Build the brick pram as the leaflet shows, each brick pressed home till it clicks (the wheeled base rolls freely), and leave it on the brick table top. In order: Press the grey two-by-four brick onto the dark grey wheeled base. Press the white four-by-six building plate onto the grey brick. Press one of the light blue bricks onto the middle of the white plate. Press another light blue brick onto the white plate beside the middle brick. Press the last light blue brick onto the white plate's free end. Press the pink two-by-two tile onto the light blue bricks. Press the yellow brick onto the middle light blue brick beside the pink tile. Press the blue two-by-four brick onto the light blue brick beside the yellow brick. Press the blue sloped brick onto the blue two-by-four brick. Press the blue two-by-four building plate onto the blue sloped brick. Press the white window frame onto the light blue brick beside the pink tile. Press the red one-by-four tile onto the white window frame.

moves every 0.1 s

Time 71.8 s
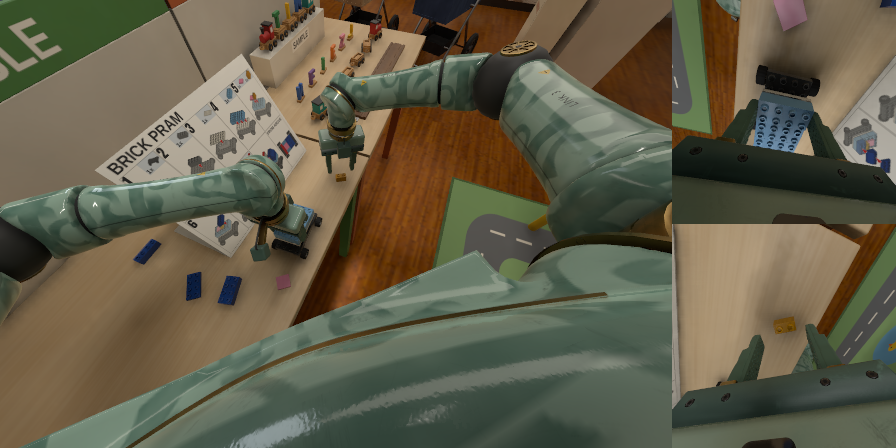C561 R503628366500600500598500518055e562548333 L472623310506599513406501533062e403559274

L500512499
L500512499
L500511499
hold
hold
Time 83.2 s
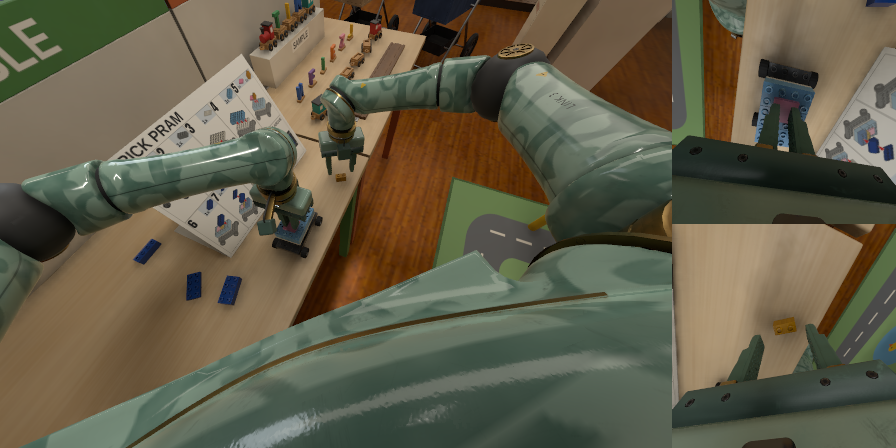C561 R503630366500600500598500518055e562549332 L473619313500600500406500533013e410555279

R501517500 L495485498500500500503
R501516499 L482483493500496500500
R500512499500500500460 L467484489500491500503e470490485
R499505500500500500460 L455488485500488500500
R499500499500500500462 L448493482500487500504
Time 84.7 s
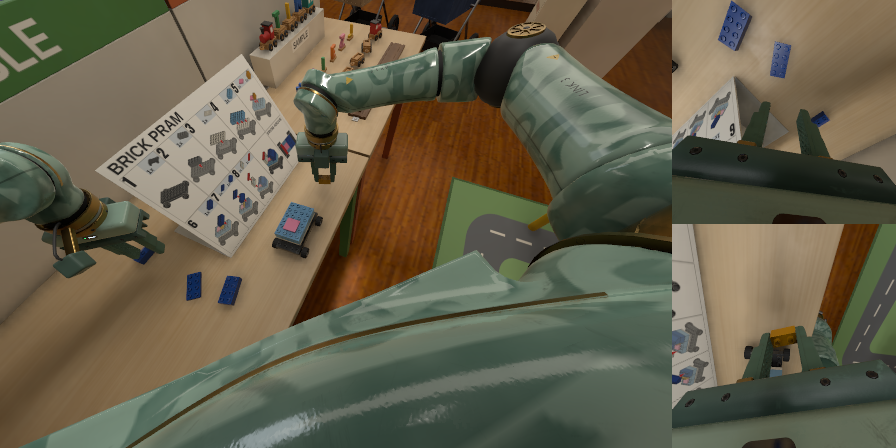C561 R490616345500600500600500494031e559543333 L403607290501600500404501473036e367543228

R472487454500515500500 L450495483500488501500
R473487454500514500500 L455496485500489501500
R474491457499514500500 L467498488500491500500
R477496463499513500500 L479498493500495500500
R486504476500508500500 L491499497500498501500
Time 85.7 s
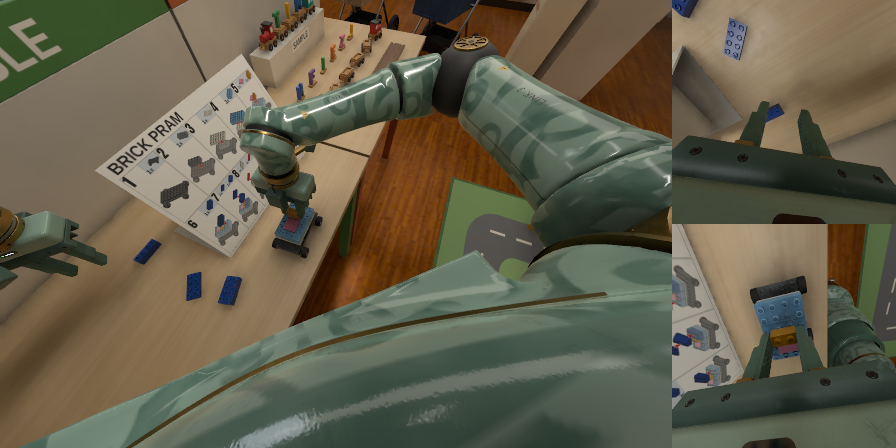C561 R474614319500600500594500467031e544547332 L382605284500600500410500457039e365541214

R501501501
R501504502
R501505502
R500504501
R500502500
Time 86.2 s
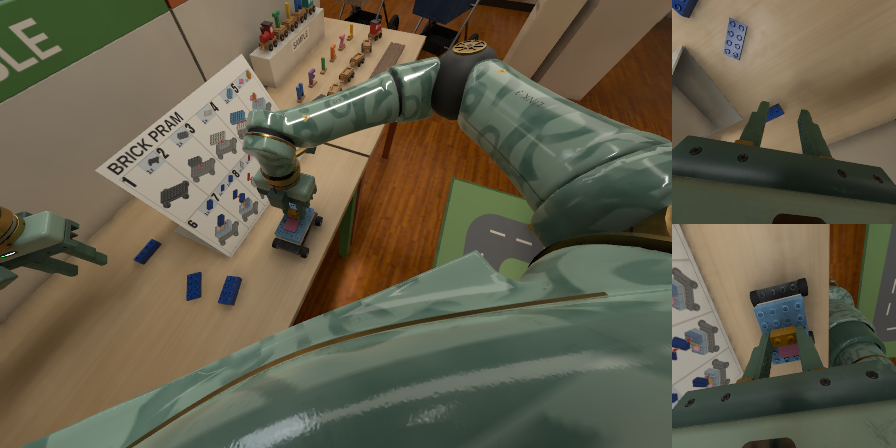C561 R475616320500600500594500467031e544548332 L382605284500600500410500457039e365541214

R500501499
R500501498
R500501499
R501501499
R502502499
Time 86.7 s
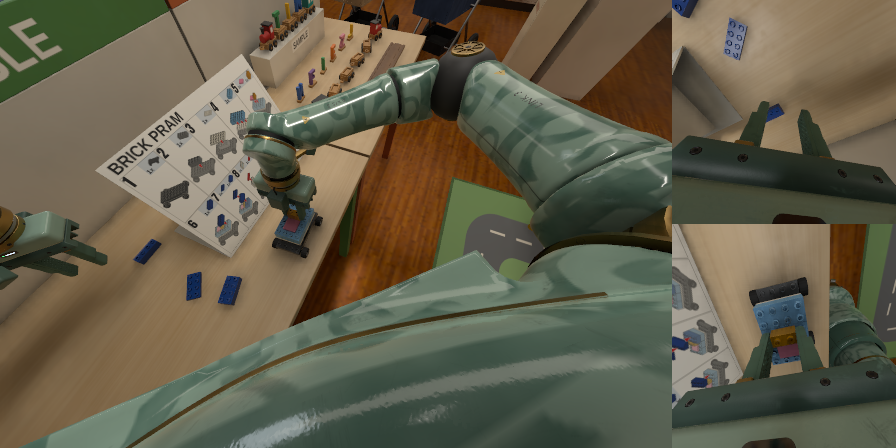C561 R475617320500600500594500467031e544548332 L382605284500600500410500457039e365541214

R502503499
R501504500
hold
hold
hold
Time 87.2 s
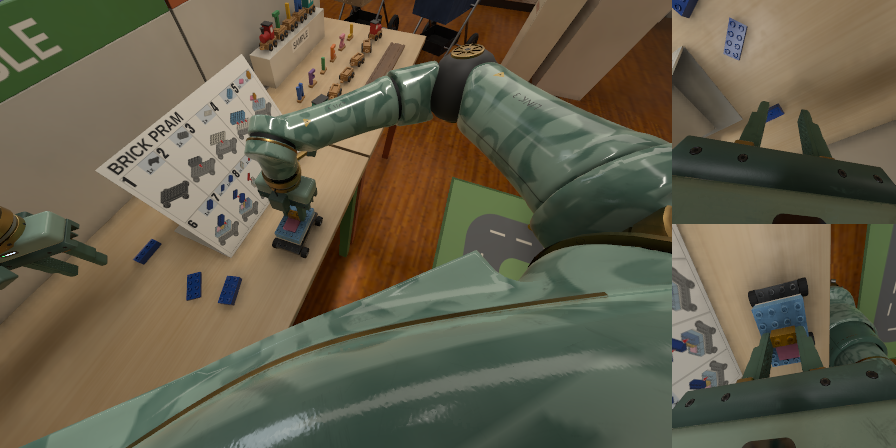C561 R475618320500600500594500467031e544549332 L382605284500600500410500457039e365541214

hold
R500503500
R500505500
R500506500
R501507500
hold
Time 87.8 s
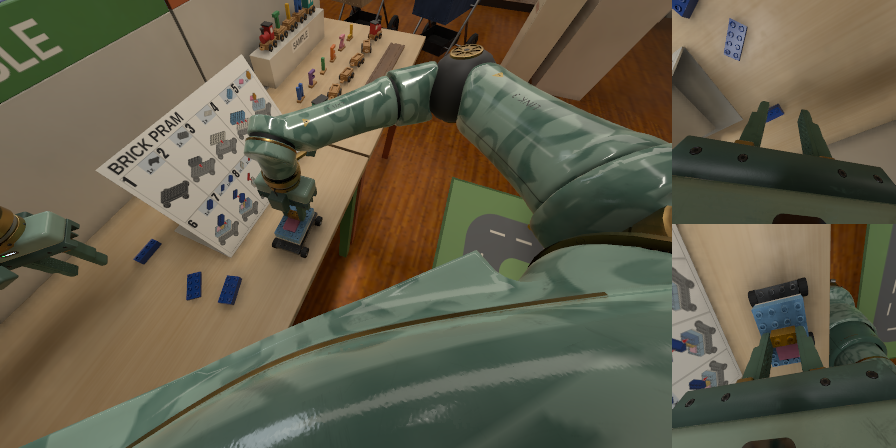C561 R474618320500600500594500467031e544549332 L382605284500600500410500457039e365541214

hold
hold
hold
hold
R501503500
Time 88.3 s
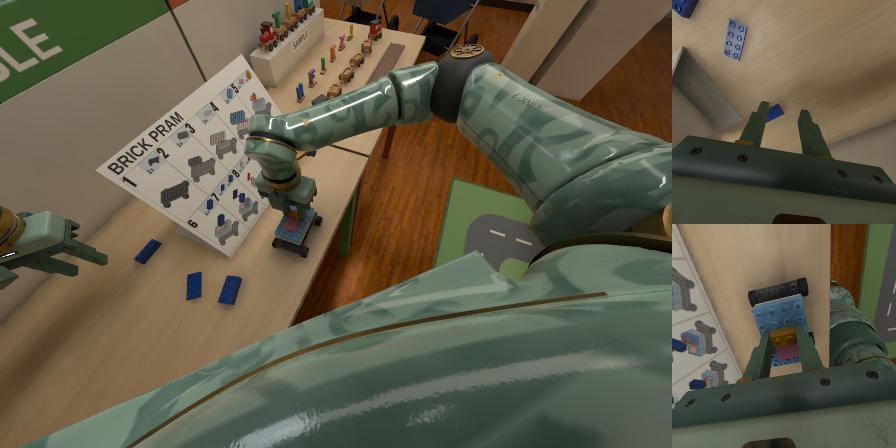C561 R474618320500600500594500467031e544549332 L382605284500600500410500457039e365541214

R501500500500500500515
hold
R500499499
hold
R500498500
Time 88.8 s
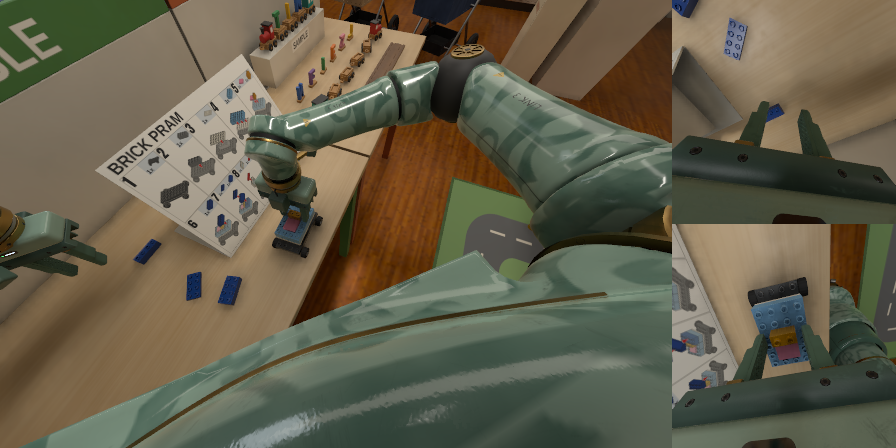C561 R475618320500600500594500467046e544549332 L382605284500600500410500457039e365541214

R500493500
R500486499
R497480497500498500500
R494478493500494500505
R491483489500489500500
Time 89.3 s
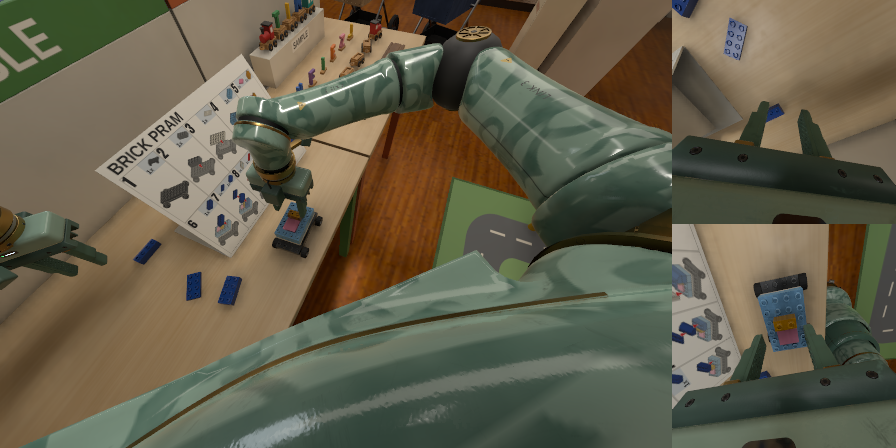C561 R473609318500600500596500472051e543544333 L382605284500600500410500457039e365541214

R489491487500484500503
R487497486500481500500
R485499484500481500503
R484501482500481500500
R483503481500481500503
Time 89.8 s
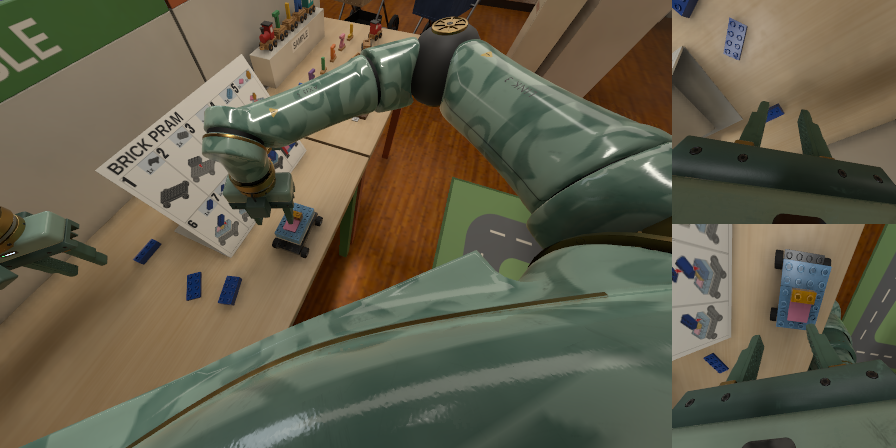C561 R465608310500600500600500506060e534541331 L382605284500600500410500457039e365541214

R483505481500481501500
R483506481499481501503
R485507483499482500500
R487506486500482500503
R489506487500481501500
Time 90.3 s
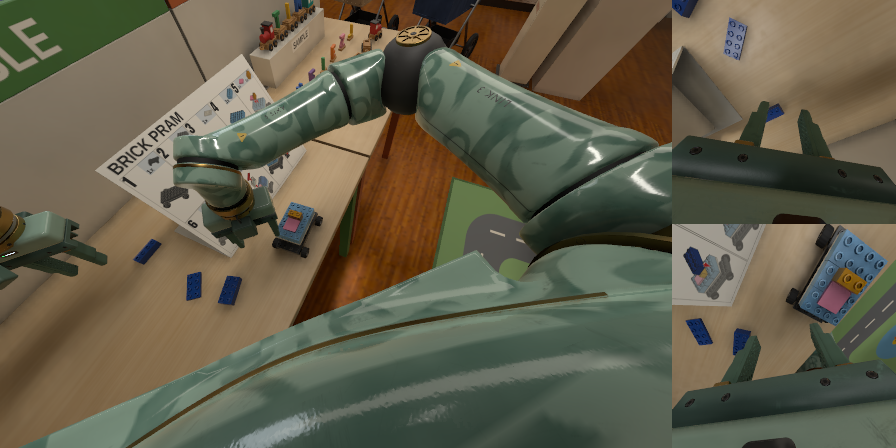C561 R457612301500600500592500539065e524542327 L382605284500600500410500457039e365541214

R489507487500481501504
R489508487500481500500
R488508487500481500503
R488508486500481500500
R488509486500482501503
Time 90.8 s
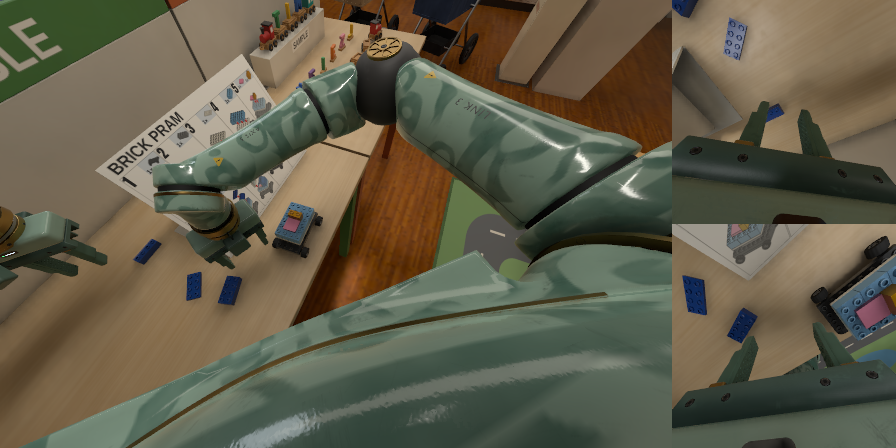C561 R451616294500600500572500569076e515543323 L382605284500600500410500457039e365541214

R488510486500482501500
R487510485500481500503
R486510485500481500500
R487510485500481501503
R488510486500481501500
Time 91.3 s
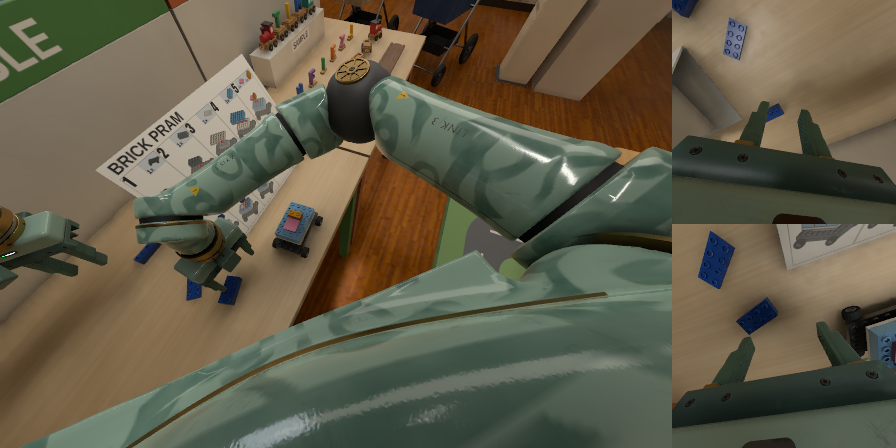C561 R444622287500600500544500590081e507545317 L382605284500600500410500457039e365541214

R487510485500481501503
R487510485500482500500
R487509486500482500500
R490508488500485501500
R493506491500489501500
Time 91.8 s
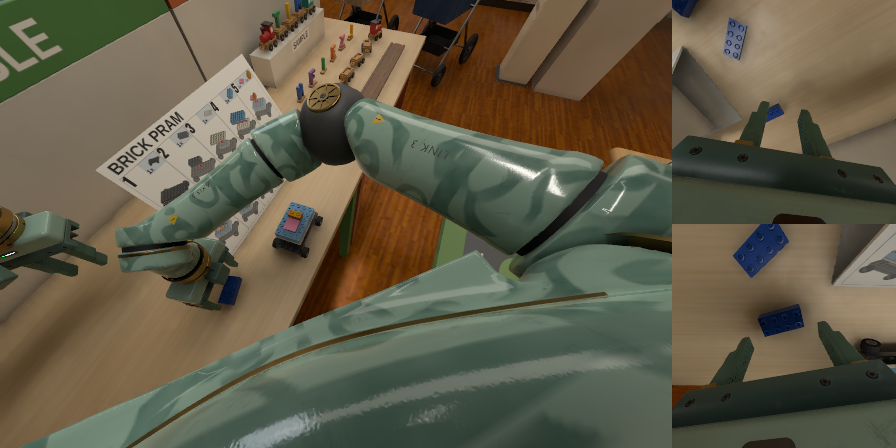C561 R438627280500600500517500599084e500548309 L382605284500600500410500457039e365541214

R496503495500494500500
R498501498500498500503
hold
hold
hold
hold
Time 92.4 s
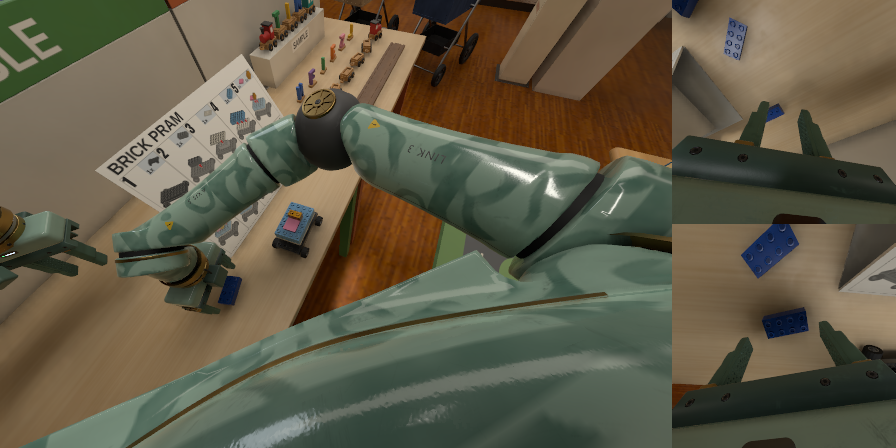C561 R436628279500600500511500599087e498548308 L382605284500600500410500457039e365541214

R500504501
R500510502
R500516502
R501520501
R500518500
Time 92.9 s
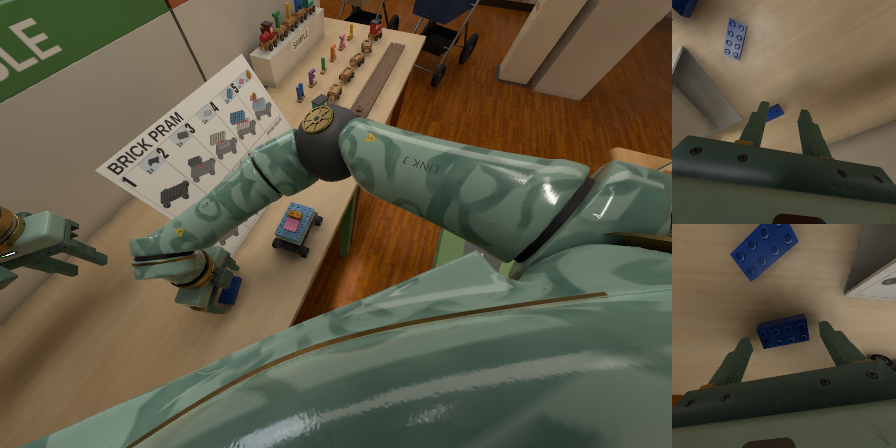C561 R436635280500600500511500599087e498552306 L382605284500600500410500457039e365541214

R500513500
R500506500
hold
hold
R501500500500500500460
R501500500500500500460
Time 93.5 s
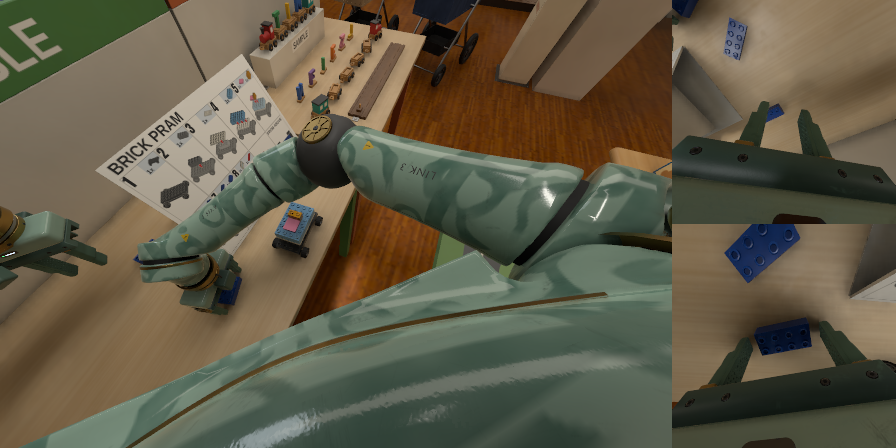C561 R436638280500600500511500599080e498555305 L382605284500600500410500457039e365541214

R500500499500500500460
R500499499500500500490
R500498500500500500490
R500493500500500500490
R501485500
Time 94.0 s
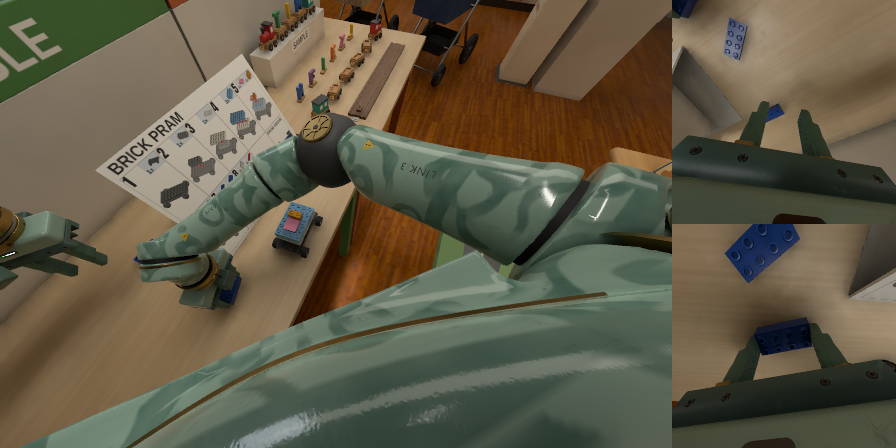C561 R436637280500600500511500599063e498554306 L382605284500600500410500457039e365541214

R501474501
R503465503500499500500
R507467507500495500500
R511475512500489500500
R515482517500485500500
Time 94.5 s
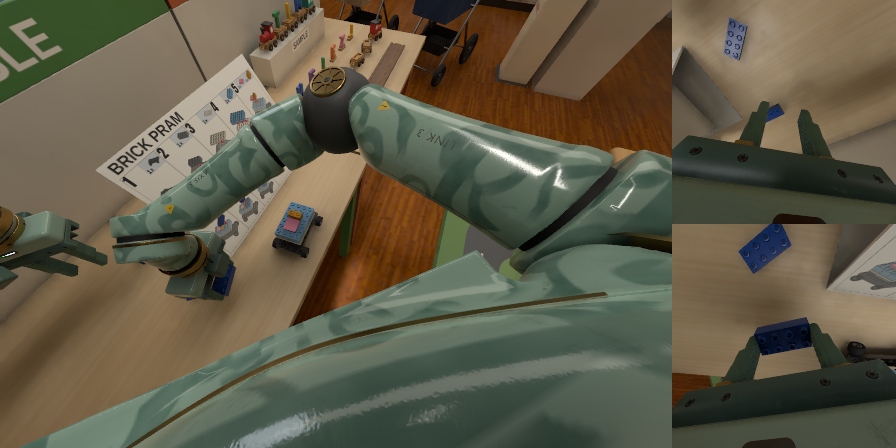C561 R439622283499600500503500600063e501543312 L382605284500600500410500457039e365541214

R518486520500482500500
R519488522500481500500
R520488522500481499500
R520488522500481499500
R520488522500481500500
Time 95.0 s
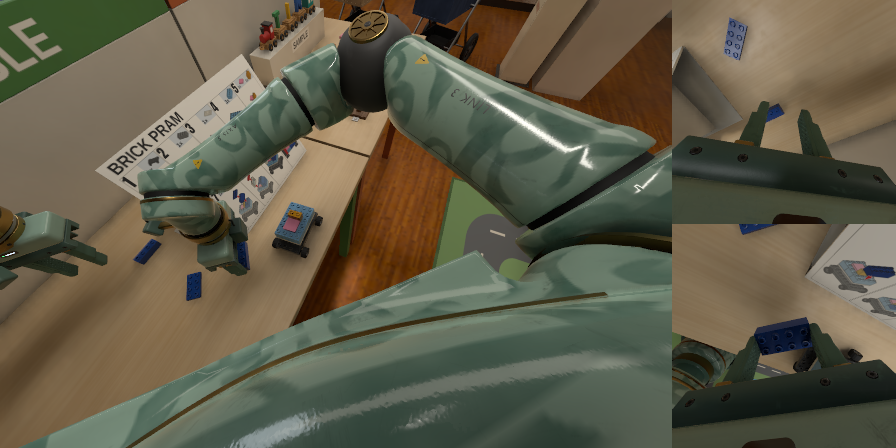C561 R449615294500600500469500595063e511535321 L382605284500600500410500457039e365541214

R520489522500481500500
R519489521500481500500
R518490520500481500500
R517491519500481500500
R517491519501482500500
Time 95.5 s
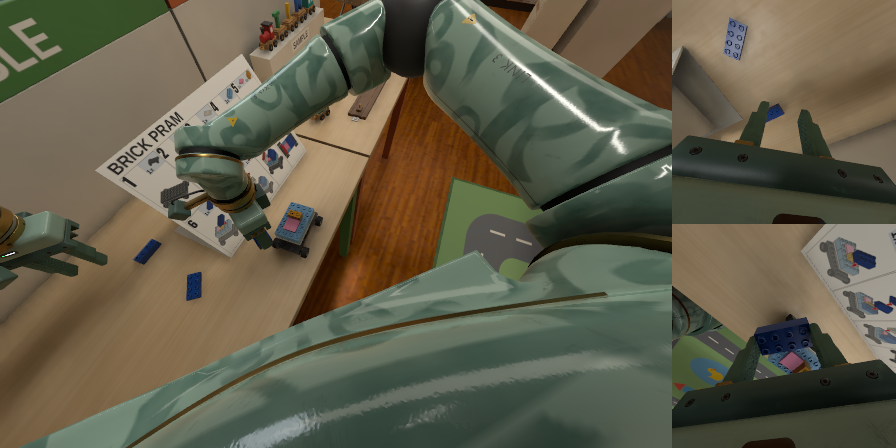C561 R459610305499600500438500579063e523529327 L382605284500600500410500457039e365541214

R517492519501482499500
R520493522500482499500
R523494525500482500500
R524495527500482500500
R523498525500481500500
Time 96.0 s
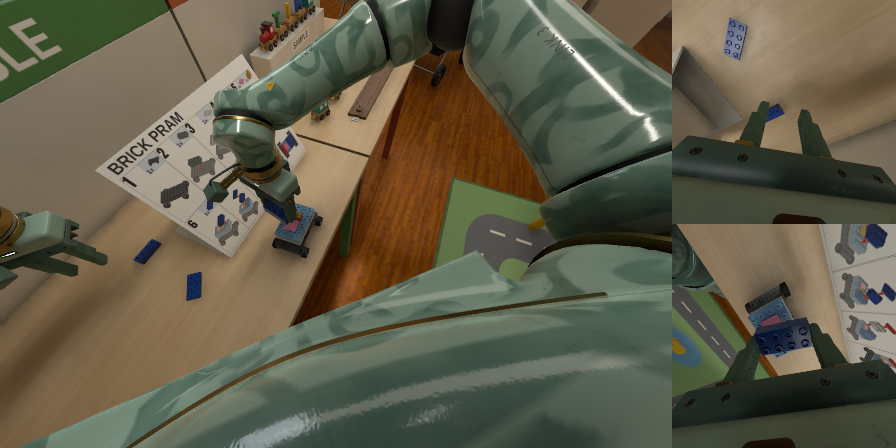C561 R469606317499600500416500554063e535524330 L382605284500600500410500457039e365541214

R519502521500481500500
R516506518500484500500
R511510512500490499500
R506512506
R502508502
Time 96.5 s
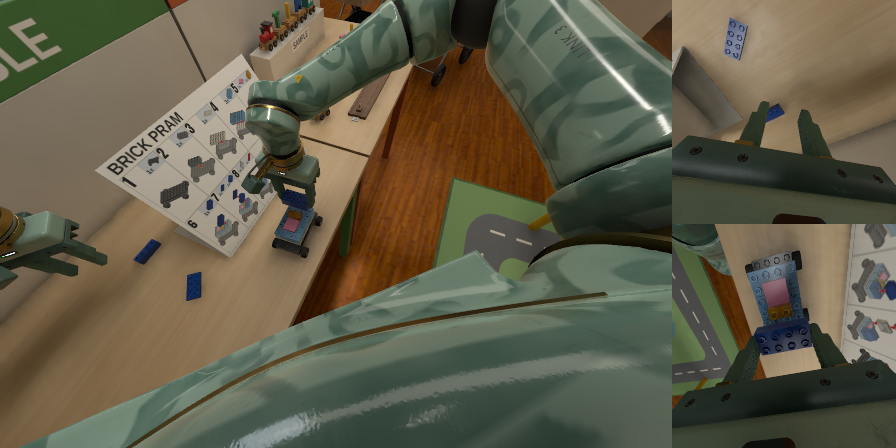C561 R477610325500600499406500533063e542525332 L382605283500600500410500457039e365541214

R500503500
hold
hold
R500505500501500500500
R500511501
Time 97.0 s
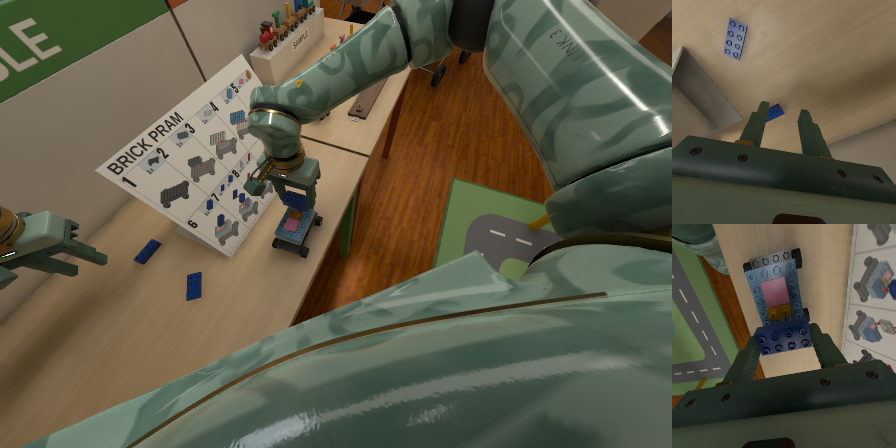C561 R477612326500600500406500533063e541526332 L382605284500600500410500457039e365541214

R500514500
R500512499
R500509498
R500505499
R501502499
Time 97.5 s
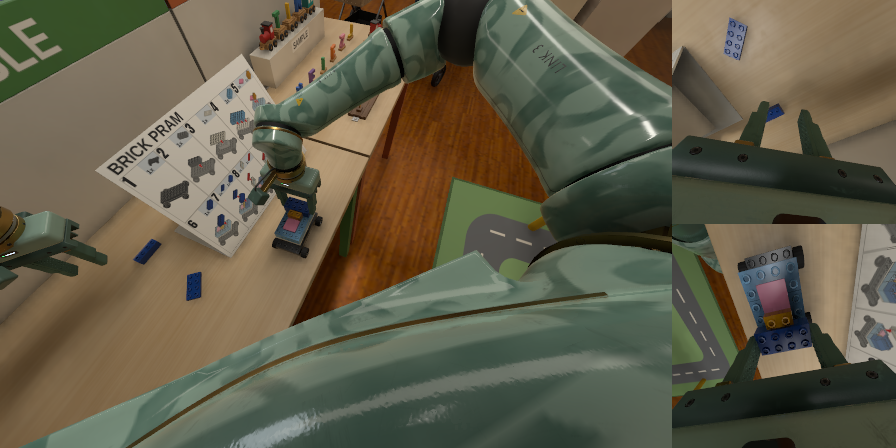C561 R476617326500600500406500533063e540529332 L382605284500600500410500457039e365541214

R502502499
R502503500
R501504500
hold
hold
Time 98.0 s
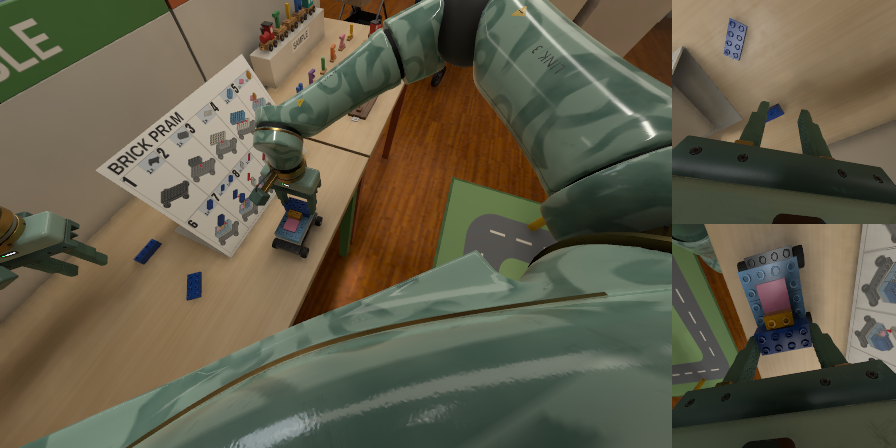C561 R476618326500600501406500533063e540529332 L382605284500600500410500457039e365541214

hold
R501507500
R501510500
R500512500
R500513500
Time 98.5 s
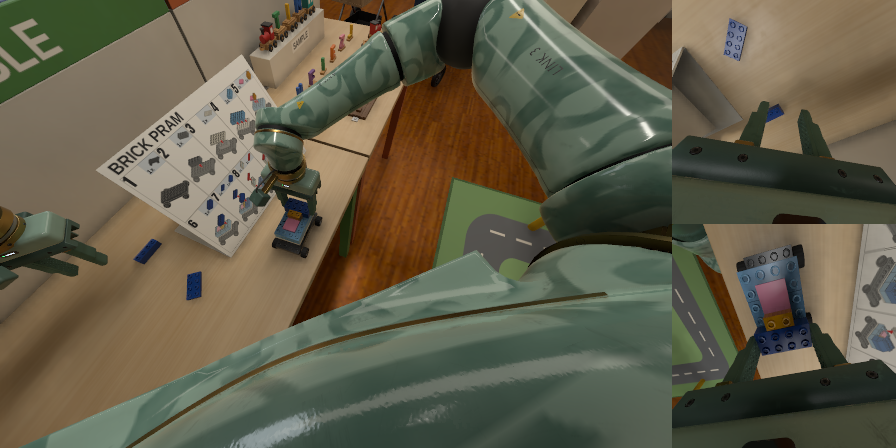C561 R476618326500600501406500533063e539530333 L382605284500600500410500457039e365541214

hold
hold
hold
R501505500 L499504505500496500505
R501501500500500500515 L497508509500492500513
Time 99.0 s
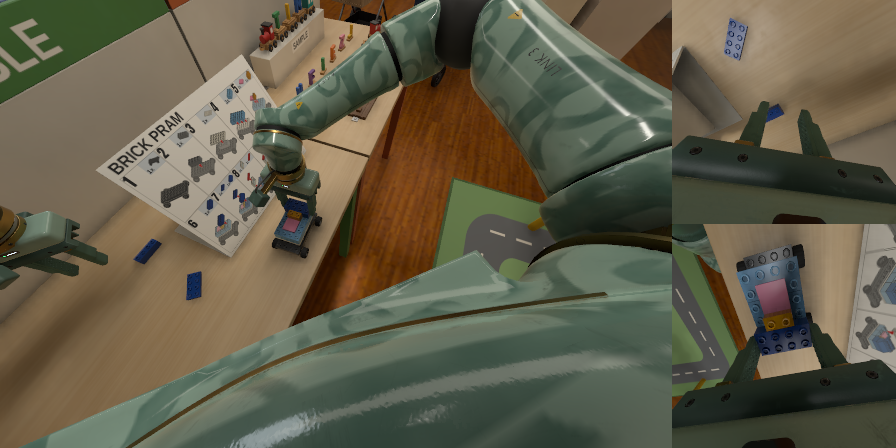C561 R476618326500600501406500533063e539530333 L382605284500600500411500455043e365541215

R501499500 L496513512500488500500
R500498500 L496515514500485500507
R500492499 L496517515500483500500
R501485500500500500514 L496517515500483500508
R505475502 L496517516500483500500
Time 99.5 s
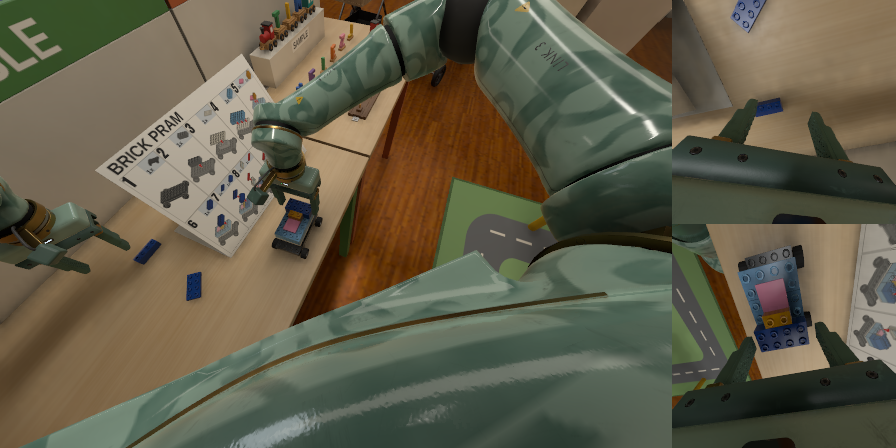C561 R477615325500600501406500533077e540528332 L379614291500600499426500433067e366544222

R511469505500500500491 L496517516501483501508
R523469510 L496517516501483501500
R536472516500500500491 L496517516501483500507
R544473520 L496517516500483500500
R547474521499500500491 L496517515500484501504
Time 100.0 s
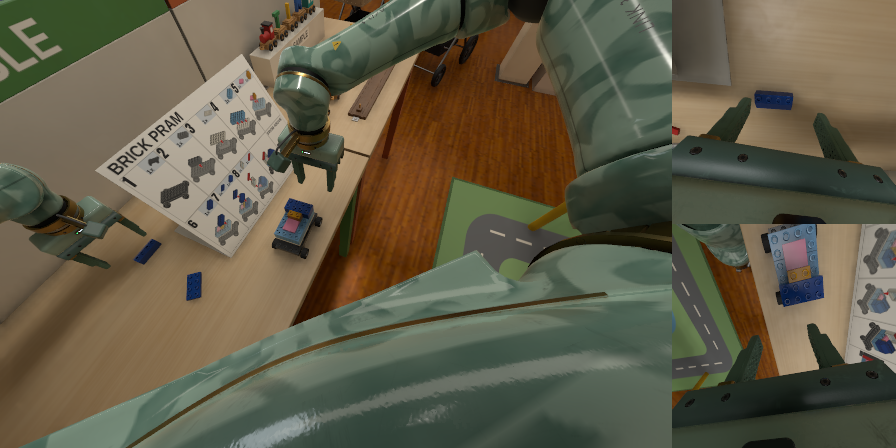C561 R491600332500600501406499533059e557517332 L377623300501600500451500413082e369549231

R548475521 L496513512501487501500
R548475521500500499492 L497510509501491500500
R545476520500500499500 L499505505500495500500
R540479518
R529485513
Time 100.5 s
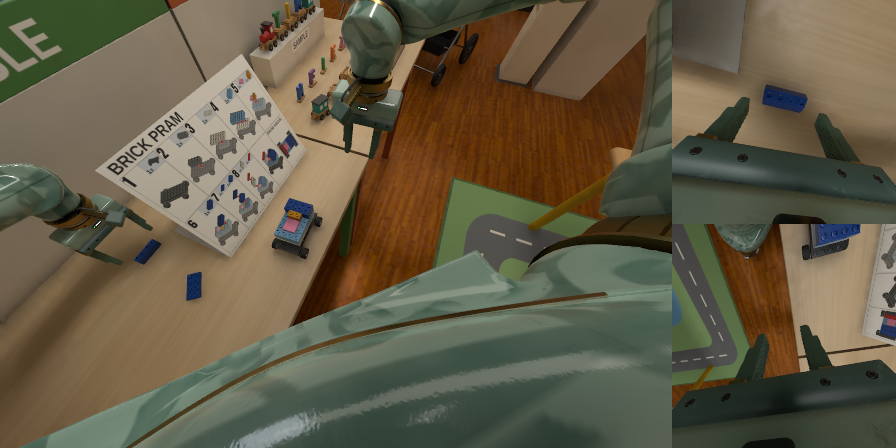C561 R514587342499600500406499533042e581511325 L376628304500600499464500407086e371551236

R518490508
R509495504
R503498502500501499497
R501500500
R500500499500500500500
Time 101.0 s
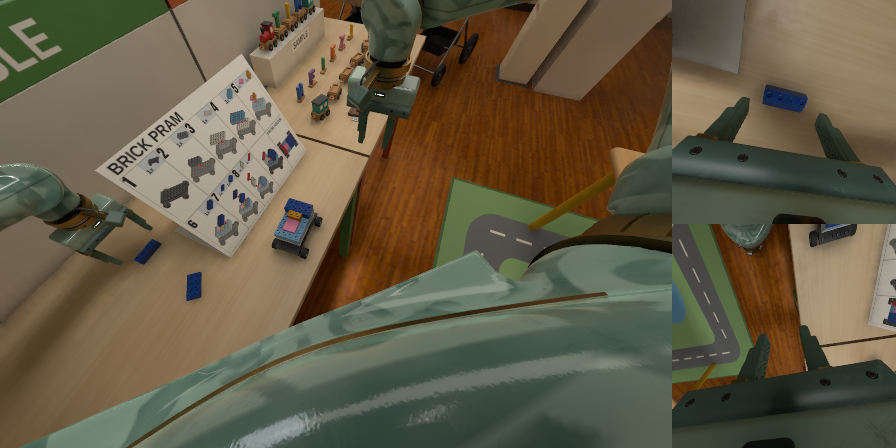C561 R519585344500600500406500534039e585510323 L376628304500600500464500407086e371551236

hold
hold
hold
L500505499500501500500
L499511499500502500500
L500518500501502500500
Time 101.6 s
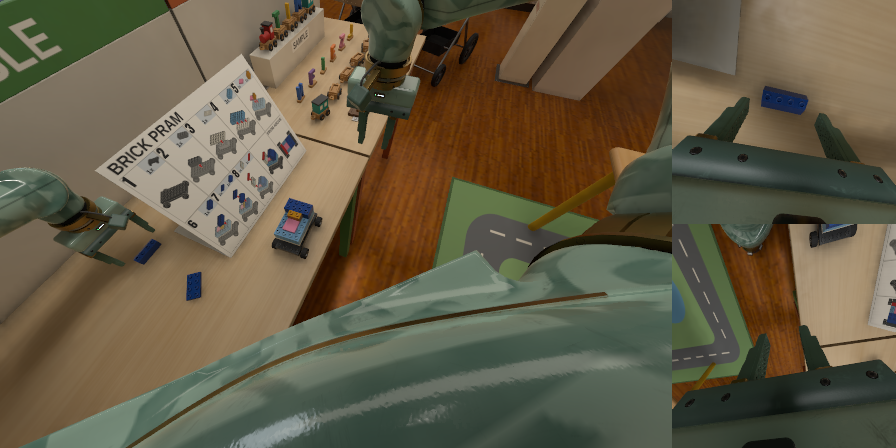C561 R519585344500600500406500534039e585510323 L376631304500600500462500407086e371552236

L500522500
L500520499500501500500
L500514499
L500506500
L500502500
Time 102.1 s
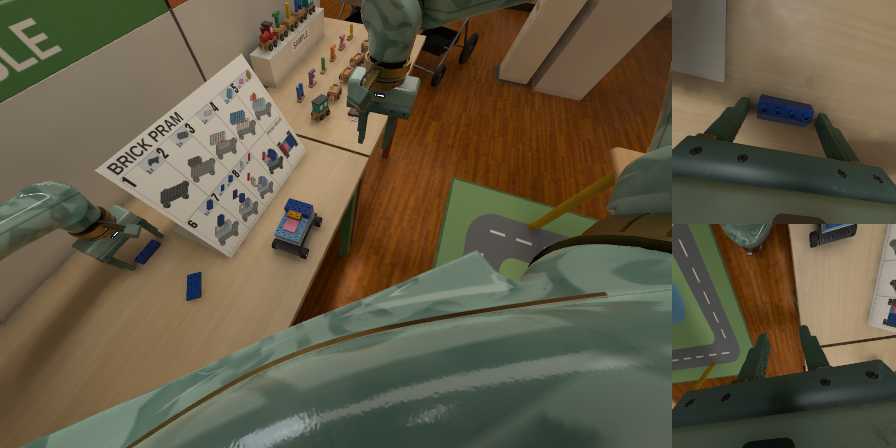C561 R519585344500600500406500534039e585510323 L376639304500600500461500408086e373557237

hold
L500500499500500501460
L500499499500500501460
L500499500500500500460
L500499500500500500490
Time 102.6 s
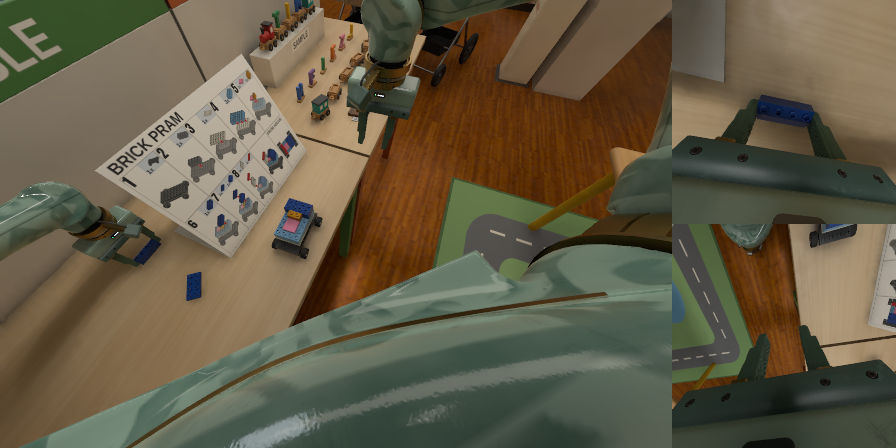C561 R519585344500600500406500534039e585510323 L375639304500600500461500408063e373557237

L501499500500500500490
L501493499500500500490
L501485499
L506475495501503499500
L512468490501507499500e491481487
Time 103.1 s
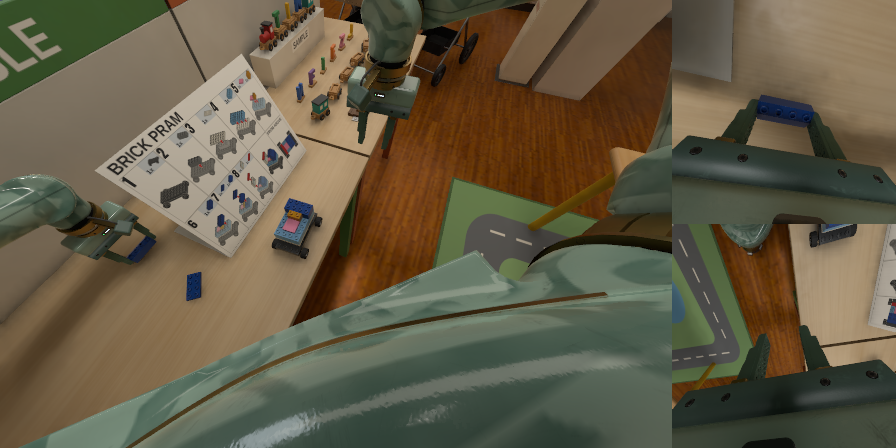C561 R519585344500600500406500534039e585510323 L377631303500600501458501409063e371554235

L522469482501512499500
L531474477501516499500
L535480476501517499500
L535484480500517499500
L535487485500517499500
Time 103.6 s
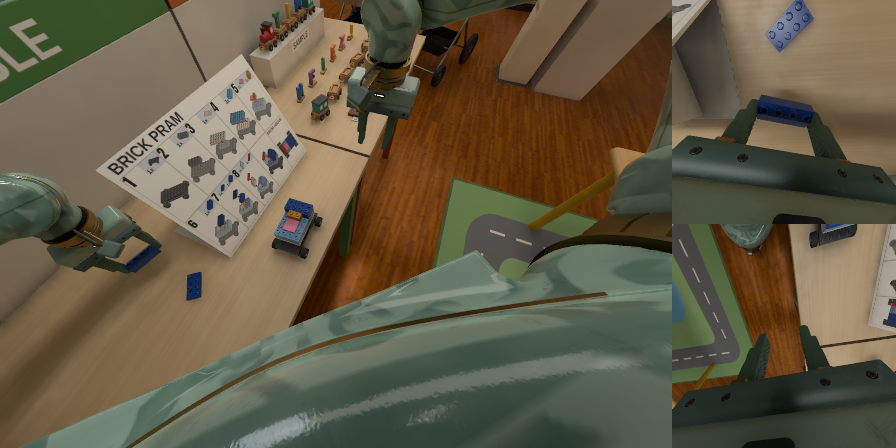C561 R519585344500600500406500534039e585511324 L393619293501600503435503424063e367547226

L535489489500516500500
L536490494500516500500
L537491499500516500500
L541491504500516500500
L545491508500517500500
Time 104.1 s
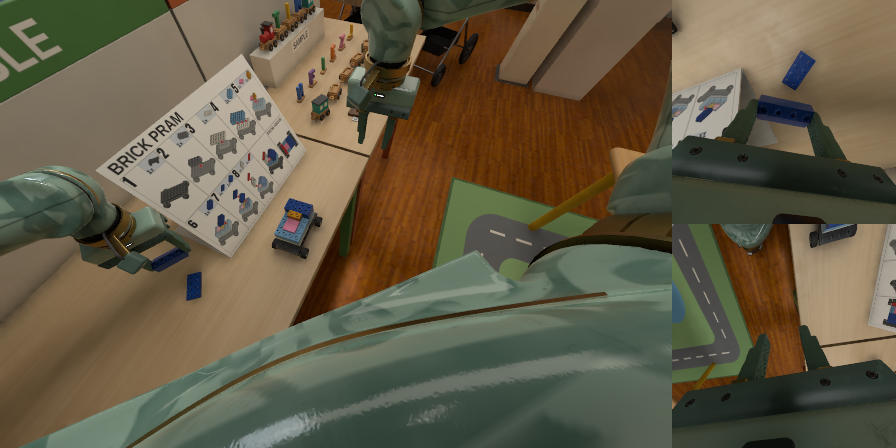C561 R519585344500600500406500534039e585510323 L414614292502600503415503447063e369547232

R501500500 L547491514500519501500
L548492519500519501500
L548493522499519500500
L548493524500519500500
L548493525500519501500
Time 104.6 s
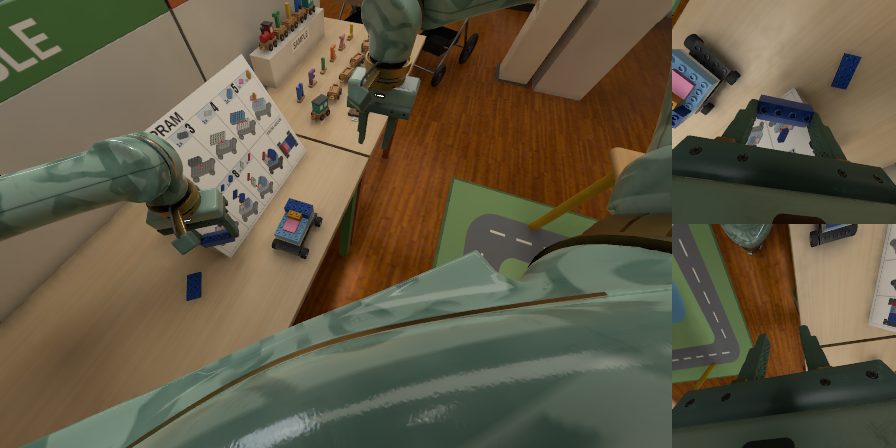C561 R519585344500600500406500534039e585511323 L439611303501600502402502479063e380547255

L547494526500519501500
L547494526500519500500
L546493527500519500500
L547493527500519500500
L546494528500519501500
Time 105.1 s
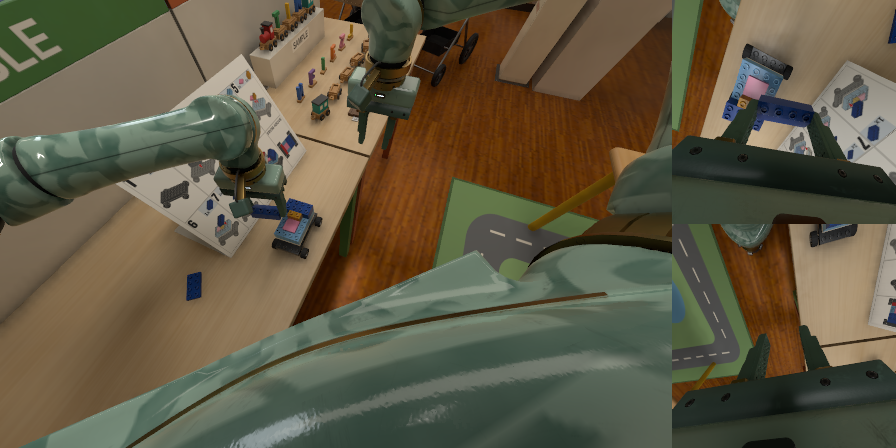C561 R519585344500600500406500534039e585510323 L464608317500600500401501515063e401546276

L543497526500518501500
L537501522500516500500
L523507514501510499500
L510511506
L501508502
